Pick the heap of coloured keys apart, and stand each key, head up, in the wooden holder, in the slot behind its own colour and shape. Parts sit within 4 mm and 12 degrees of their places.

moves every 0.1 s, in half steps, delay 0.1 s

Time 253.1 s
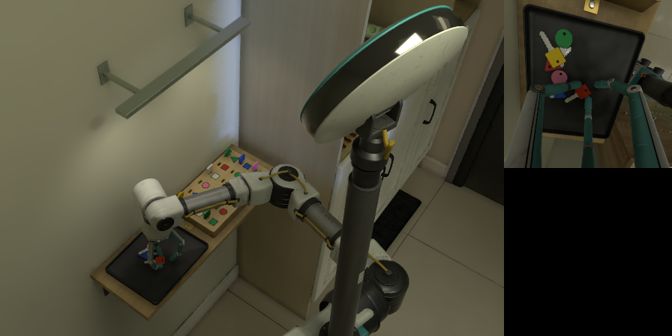C548 R449873496504600500560498420029t500479699i517510699m482511699e536810515

R500496497
R500492497
R500484497
R501476496
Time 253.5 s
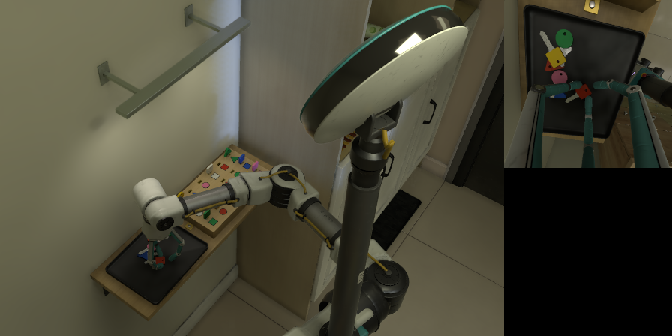C548 R449873496504600500560497420028t500479700i516509699m482511699e536810515

R501468496
R500464497
R500468497
R500476497
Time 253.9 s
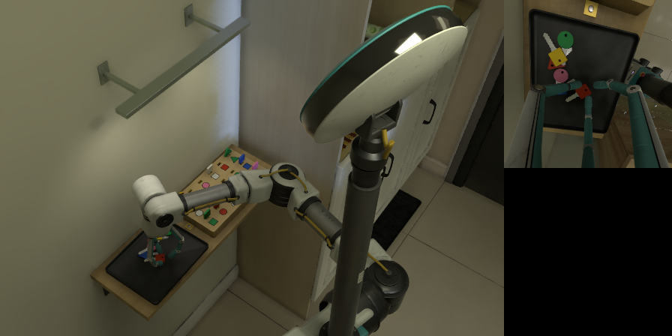C548 R449868496504600500560497420028t500479700i516509699m482511699e535808515

R500486497
R500492497
hold
hold
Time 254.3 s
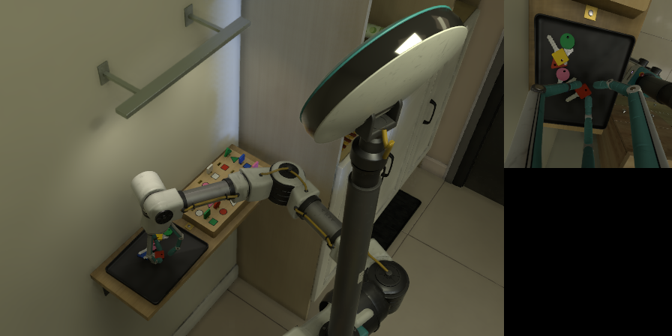C548 R449865496504600500560498420028t500479700i516509699m482511699e535807515

hold
R507490500502516501500m501497500
R520482507503536502500e524480515
R546464519505566504500e550450529
R572450530505592504500e576438541
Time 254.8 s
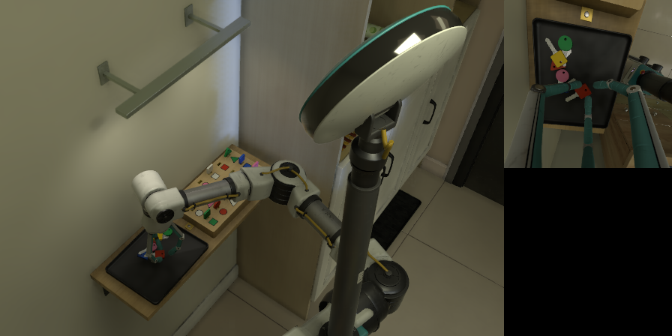C548 R451864497504600501549499413028t500479700i516509699m482511700e539803517

R590444539504606505500
R601444544502610504500
R608452549502610504500
R608464552502612504500e615476540
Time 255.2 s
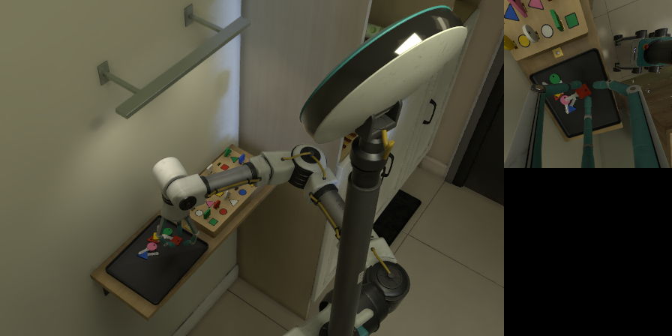C548 R464856503501600502500502400028t500479700i516509699m482511700e551797523

R603492553502618504500
R589522551502618504500
R561558542500588503500
R535580530500550500500
